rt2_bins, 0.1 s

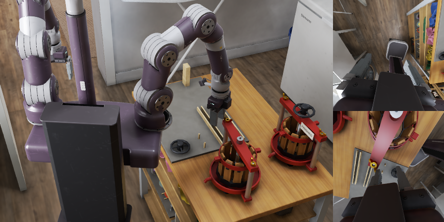R 248 -421 233, 0 0 -100, -85 53 0, 43. L 346 226 340, 0 0 -100, 0 -100 0, 94. Base. Camera -1123 -312 1408, 77 5 -64, 7 -100 1

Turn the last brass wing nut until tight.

0 132 122 128 129 127 138 137 128 128 128 128 128 128 0 128 128 128
